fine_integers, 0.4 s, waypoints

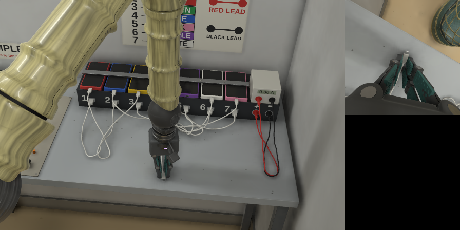R 599 -334 20, 7 3 -100, -47 88 0, 11. Base. Camera -232 -666 974, 72 27 -64, 37 -93 3
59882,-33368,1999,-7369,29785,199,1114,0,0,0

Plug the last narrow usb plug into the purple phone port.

60447,-33328,5043,-8860,29382,204,13,9,0,4
